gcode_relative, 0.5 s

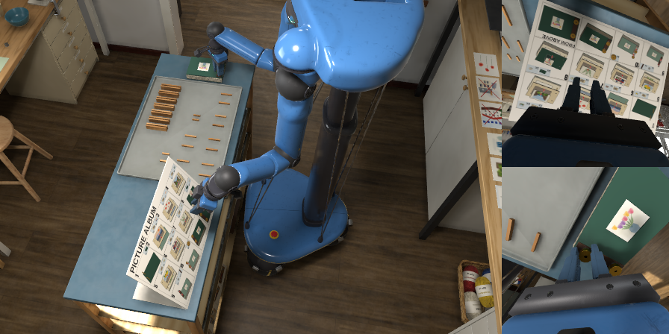R 383 -352 56, 0 0 -100, 59 -81 0, 23. L 371 422 210, 50 0 -87, 0 100 0, 22. Base. Camera 155 1089 1510, 3 -54 -84, -100 -6 1

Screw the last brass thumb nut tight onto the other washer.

T1 G91 G1 X0.4 Y-1.8 Z-0.1 A0.0 B0.0 C-44.9 S38.4
